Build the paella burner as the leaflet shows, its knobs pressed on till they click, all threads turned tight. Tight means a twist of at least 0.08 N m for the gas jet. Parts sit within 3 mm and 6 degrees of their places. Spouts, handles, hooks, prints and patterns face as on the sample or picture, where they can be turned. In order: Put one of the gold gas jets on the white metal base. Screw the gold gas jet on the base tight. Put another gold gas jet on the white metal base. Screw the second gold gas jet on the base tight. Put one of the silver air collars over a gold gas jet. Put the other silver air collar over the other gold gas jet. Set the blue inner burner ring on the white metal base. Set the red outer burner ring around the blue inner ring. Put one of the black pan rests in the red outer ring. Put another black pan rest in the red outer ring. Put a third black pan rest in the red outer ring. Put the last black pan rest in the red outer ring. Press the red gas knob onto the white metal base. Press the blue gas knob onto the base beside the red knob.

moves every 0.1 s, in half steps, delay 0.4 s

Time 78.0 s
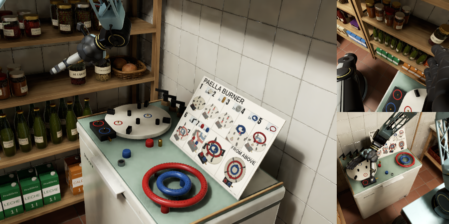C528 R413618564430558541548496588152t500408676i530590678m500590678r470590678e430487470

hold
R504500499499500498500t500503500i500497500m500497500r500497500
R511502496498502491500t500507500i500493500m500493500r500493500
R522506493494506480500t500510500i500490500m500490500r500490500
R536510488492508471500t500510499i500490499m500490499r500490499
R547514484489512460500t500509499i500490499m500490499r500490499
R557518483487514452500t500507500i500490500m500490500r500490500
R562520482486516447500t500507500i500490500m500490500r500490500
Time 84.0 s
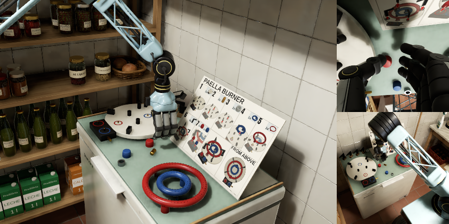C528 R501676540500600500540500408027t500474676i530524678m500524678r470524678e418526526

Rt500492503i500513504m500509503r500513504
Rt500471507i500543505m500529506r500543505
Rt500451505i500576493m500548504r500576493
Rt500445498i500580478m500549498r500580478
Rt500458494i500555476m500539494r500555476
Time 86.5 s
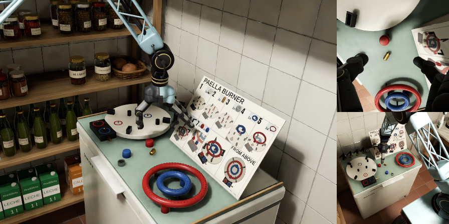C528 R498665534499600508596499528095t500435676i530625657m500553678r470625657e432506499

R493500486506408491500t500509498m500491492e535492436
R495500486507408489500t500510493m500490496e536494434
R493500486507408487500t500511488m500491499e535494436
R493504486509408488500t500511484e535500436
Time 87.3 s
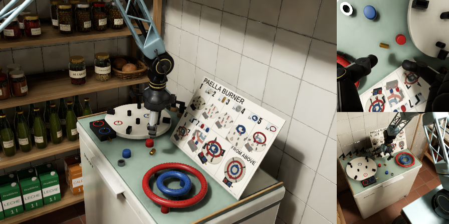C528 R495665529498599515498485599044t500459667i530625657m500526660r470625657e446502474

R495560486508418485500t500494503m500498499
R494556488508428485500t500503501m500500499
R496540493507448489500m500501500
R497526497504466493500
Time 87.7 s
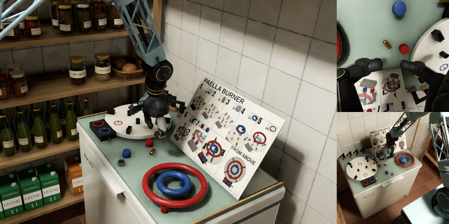C528 R494671526497598518438484576031t500470657i530625657m500524660r470625657e456508464

R499512498501484496500t500503499
hold
hold
R500500500
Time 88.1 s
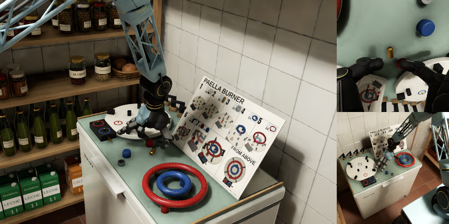C528 R493681524496598521409488541030t500471659i530625657m500524660r470625657e463515457

hold
R500502500
R500506500
R501514502
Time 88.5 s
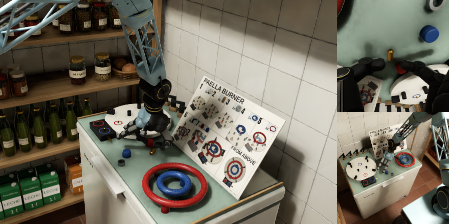C528 R493682524497598521407489536028t500473658i530625657m500525660r470625657e463516457

R501526502502502500500
R501536502
R502540500
R500534502
R500522500
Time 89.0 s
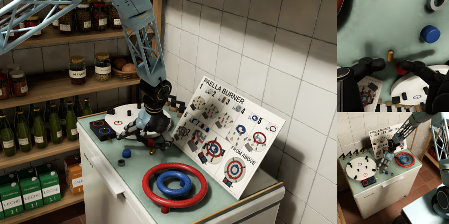C528 R493685525497598522408489537028t500473658i530625657m500525660r470625657e465518458

R500510500
R500504500
hold
hold
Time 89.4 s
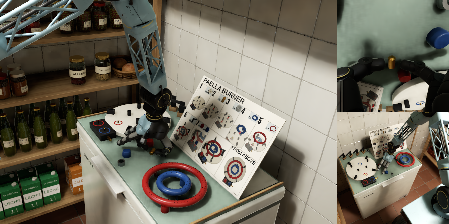C528 R493692525497597522408488537028t500473658i530625657m500525660r470625657e468523460

Rt500502500m500497500
Rt500504500m500495500
Rm500495500
Rt500504500m500495500
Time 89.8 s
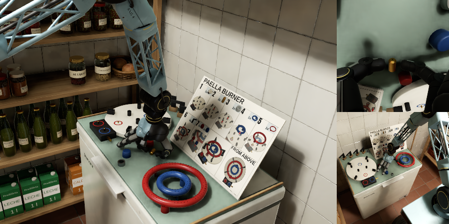C528 R493692525497597522408489537028t500473658i530625657m500525660r470625657e468523460

Rt500503500m500495500
Rt500503500m500495500
Rt500504500m500495500
Rt500504500m500495500
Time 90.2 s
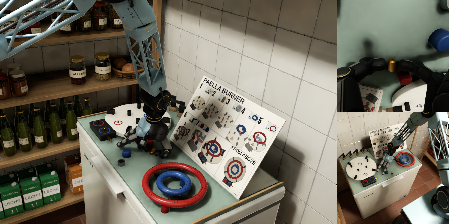C528 R493692525497597522408489537021t500476658i530625657m500520660r470625657e468523460

Rt500504500m500495500
Rt500500499i500499501m500498499r500499501
Rt500501498i500495504m500496497r500495504
Ri500493506r500493506
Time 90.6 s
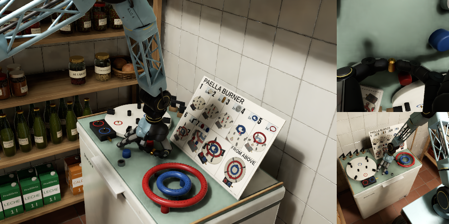C528 R493692525497597522408488537012t500479658i530625657m500515660r470625657e468523460

Rt500503499i500493506m500495498r500493506
Ri500492506r500492506
Ri500492506r500492506
Rt500503499i500493505r500493505
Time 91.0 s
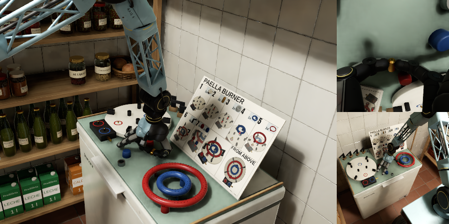C528 R493692525497597522408488537010t500480657i530621660m500513660r470621660e468523460

Ri500493504r500493504
hold
R500494500i500496502r500496502
R500488498i500495503r500496502
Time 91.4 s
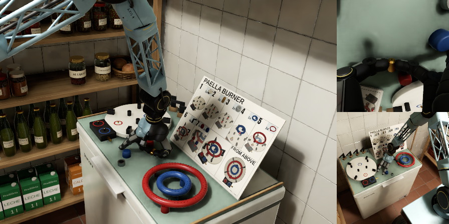C528 R493692525497597522408488537009t500480658i530612667m500513660r470613667e468523460

R500474498
R498460500500502500500
R498448500498512500500
R499444498496526499500
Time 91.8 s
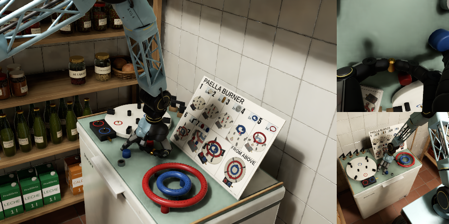C528 R493692525497597522408488537009t500480658i530606670m500513660r470606670e467523460

R497450497495546497500
R495460495495562497500
R495472495497570495500
R496484493499572494500
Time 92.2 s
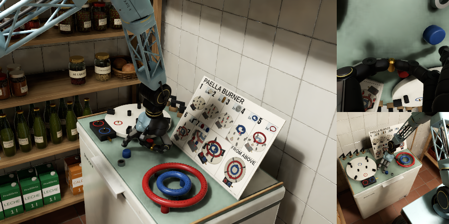C528 R493682524499598521411489545009t500480658i530603672m500513660r470603672e462515460

R496492493500570492500
R495496495502570492500
R495498495504572491500
R496500493507574489500
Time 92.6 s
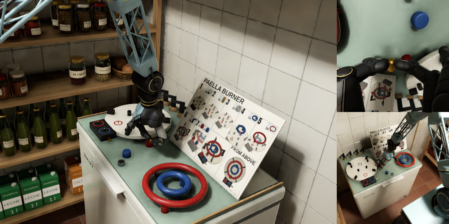C528 R492676523509598518435492576009t500480658i530603672m500513660r470603672e449505473

R494500492509576486500
R494500492514580485500
R494500492518584484500
R494502490523586481500
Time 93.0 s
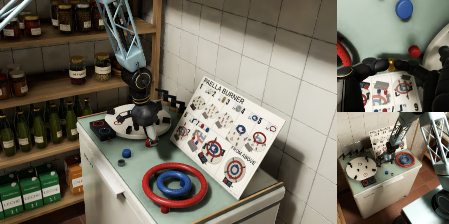C528 R492676521523596512485491599009t500480658i530603673m500513660r470603672e436503490

R494502492528588478500
R492504490530586476500
R494502490535584475500
R492504490537582474500
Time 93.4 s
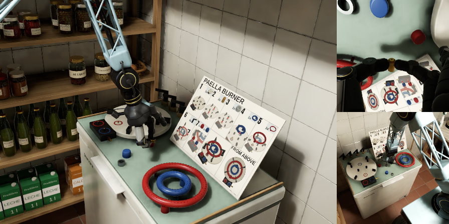C528 R491676520539592506540478589009t500480658i530603673m500513660r470603672e423504505

R494504490541580473500
R494504490546578472500
R494504490550576471500
R494504490552572469500
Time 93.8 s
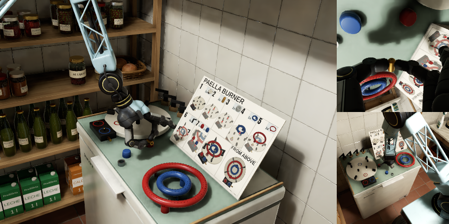C528 R491676518553585500573455551009t500480658i530603673m500513660r470603672e417508513

R494504492553566467500
R496502493553562467500
R496504491555558468500
R496502493557554466500
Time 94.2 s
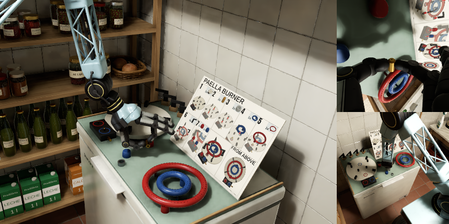C528 R490676516566574493574433491009t500480658i530603673m500513660r470603672e422512513

R496508491560550465500
R496512493560548465500
R497518493560544465500
R497522493557538466500
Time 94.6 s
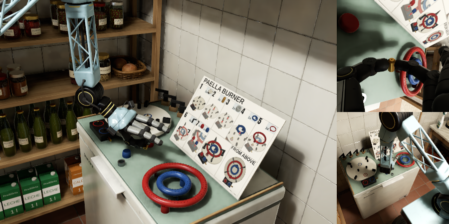C528 R489676514578562487543434439009t500480658i530603673m500513660r470603672e427519516

R498524491548530470500
R497522495536520480500
R499514498522512487500
hold
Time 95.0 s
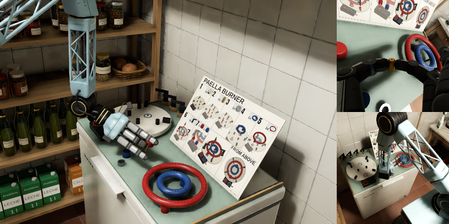C528 R489678512586548483504461408009t500480658i530603673m500513660r470603672e432531520

R500502498
hold
hold
R500506500
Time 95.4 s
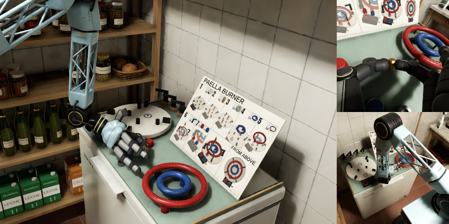C528 R488682511590540481487483402009t500480658i530603673m500513660r470603672e434538523

R500512500
R500522500
R500526500
R498524500
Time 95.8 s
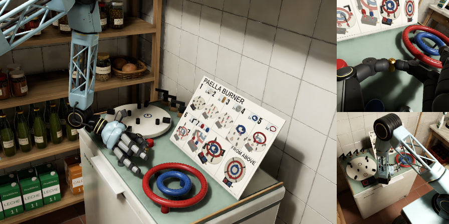C528 R488682511590540481487482402009t500480658i530603673m500513660r470603672e434539523

R500518500
R500512500
R500508498
hold
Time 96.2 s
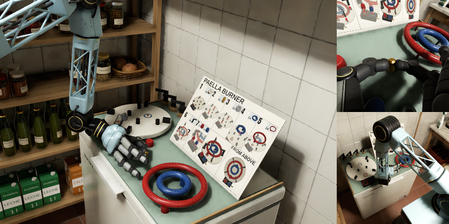C528 R488687511590540481487482402009t500480658i530603673m500513660r470603672e435543524

R500500500
R500500500
Rt500502500i500502499r500501500
Ri500504498r500503498
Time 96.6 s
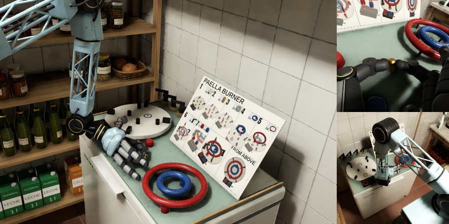C528 R488689511590540481487482402009t500480658i530603673m500513660r470603672e436545525

Rm500495497
R500502500m500496497
Ri500502499r500502499
hold
Rm500496498
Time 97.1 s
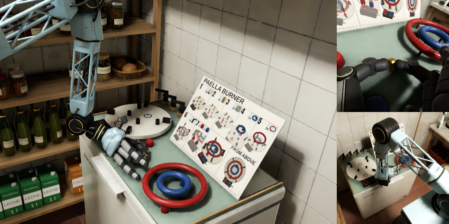C528 R488689511589540481487482402009t500480658i530606671m500513660r470605671e436545525

Rt500503498r500499501
Ri500499500r500497502
Rt500502499r500498501
Rt500501500i500501500m500499500r500500499
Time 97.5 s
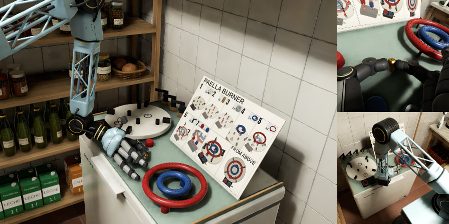C528 R488689511590540481487482402009t500480658i530608670m500513659r470607669e436545525

Rt500499500m500501500r500501499
hold
Rt500498500r500501500
Rt500498500i500501499m500501499
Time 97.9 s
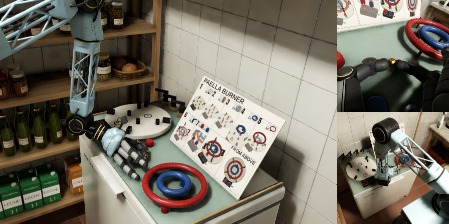C528 R488689511589540481487482402010t500480658i530608670m500513660r470606670e436545525

Rt500496500i500502498m500503500
Rt500494500i500505496m500509500r500506496
Rt500494500i500515489m500509501r500511492
Rt500497500r500513491
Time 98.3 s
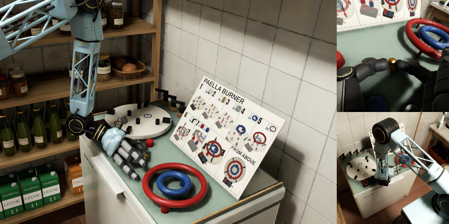C528 R488689511589540481487482402012t500478658i530608670m500514659r470607670e436546525

Ri500510492r500510493
Ri500505496r500507495
Ri500505496m500501500r500503497
Rt500501500i500508493
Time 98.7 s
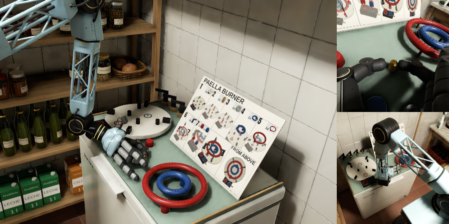C528 R488689511589540481487482402027t500473658i530616665m500523660r470617663e436546525

Ri500505496r500503497
Ri500503497
Ri500502498
hold
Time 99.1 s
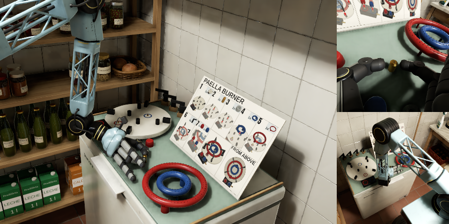C528 R488689511589540481487482402028t500473658i530620661m500524660r470622660e436546525

R500498500r500504496
R500492500
R500482500
R500470498r500503498
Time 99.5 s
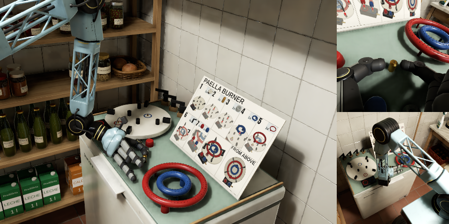C528 R488689511590540481487482402028t500473658i530624657m500524660r470622659e436546525

R500462498
R500460500
R500466500
R500476500
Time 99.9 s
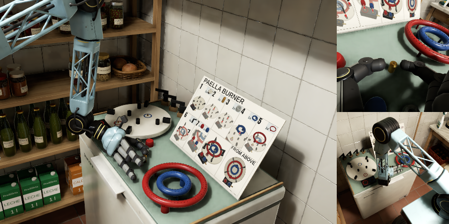C528 R488687512590540481487482402028t500473658i530625657m500524660r470622659e435542524

R500486498
R500494500
hold
hold
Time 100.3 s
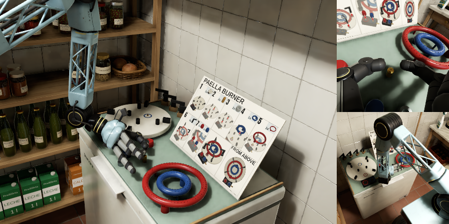C528 R488679511589541481488482402028t500473658i530625657m500524660r470624657e434535521

Rt500497503i500498502m500503503r500499502
Rt500484514i500491508m500516513r500491508
Rt500463520i500479515m500540519r500478515
Rt500449516i500472518m500550515r500473518
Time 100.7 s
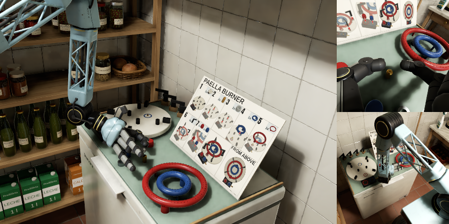C528 R488679511589540481487482402028t500473658i530625657m500525660r470625657e433535521

Rt500454506i500479512m500543505r500481511
Rt500468498i500485507m500523499r500493503
Rt500483496m500514497r500501498
Rr500504497
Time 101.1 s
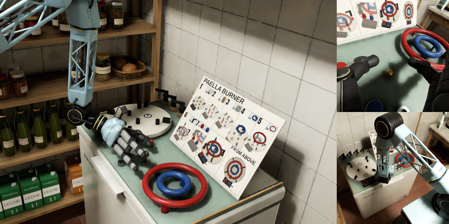C528 R488679511590540481487482402098t500441678i530605671m500562680r470603674e433535521

Rr500506496
R500498500500500502500t500501500i500496500m500496500r500498498
R500496500496498507500t500506500i500493500m500492500r500494498
R500492500492494515500t500509500i500491500m500490500r500490498
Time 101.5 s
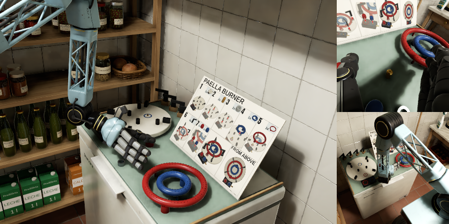C528 R488679511590540481487482402152t500409676i530591678m500590678r470589681e433535521

R499488498486490523500t500510499i500490499m500490499r500494497
R499484498483486531500t500509499i500490499m500490499r500494498
R498482500479482538500t500508500i500490500m500490500r500493500
R500480500478478542500t500507500i500490500m500490500r500491500
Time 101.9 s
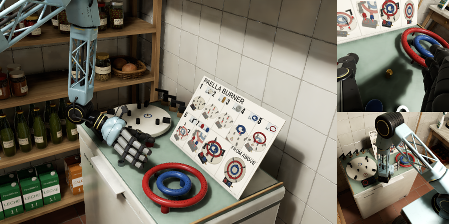C528 R488678511588544482490479403144t500414677i530583679m500581679r470582680e433532519

R500478500477476544500t500507500i500489500m500489500r500489500
R500478498479474544500t500507500i500489500m500489500r500489500
R500480498482472543500t500508500i500489500m500489500r500489500
R503482497484472541500t500508499i500489500m500489500r500489500
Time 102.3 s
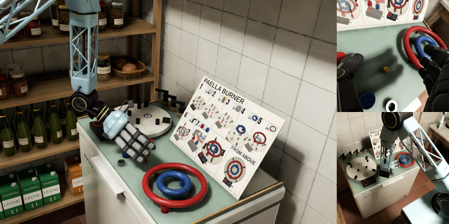C528 R488675512577561484508466406121t500424676i530570678m500569678r470573678e433518509

R500484498487474538500t500509500i500489500m500489500r500489500e475454465
R502484500490476533500t500509500i500489500m500488500r500489500e472462479
R500486502494478527500t500510500i500489500m500488500r500489500
R500488498495482523500t500510500i500488500m500488500r500488500
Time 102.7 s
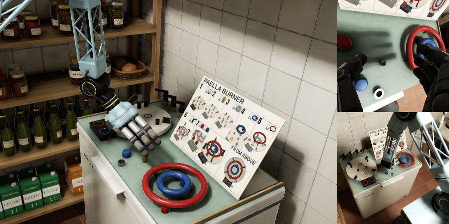C528 R487672511560579488536460416098t500433676i530556678m500555678r470559678e431504497

R501490496495482521500t500510500i500488500m500489500r500488500
R502490499495482521500t500510500i500488500m500489500r500488500e523486456
R502490500495482521500t500510500i500488500m500489500r500489500e539488437
R502492499497482522500t500511500i500489500m500495500r500489500e546492428
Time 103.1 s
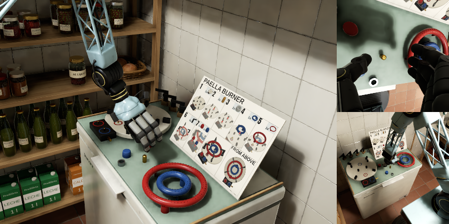C528 R487669512545589491556464425074t500443676i530543678m500541678r470545678e427498493

R501492496497480520500t500512500i500495500m500495500r500495500e546496429
R500492498499480520500t500512500i500496500m500496500r500495500e548498427
R499492498499480520500t500512500r500495500e548502425
R500492498501480523500i500499500m500500501r500499500e551508422
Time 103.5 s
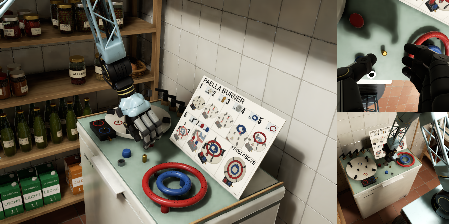C528 R487667512531595493571472435049t500456676i530527678m500528678r470530678e432496483

R500492500499480522500t500508498i500495499m500495499r500495499e555514416
R500492498501478523500t500502500i500499500m500499500r500499500
R500492498503478523500t500504500r500499500
R501490496503478523500t500509498i500497499m500496499r500496499
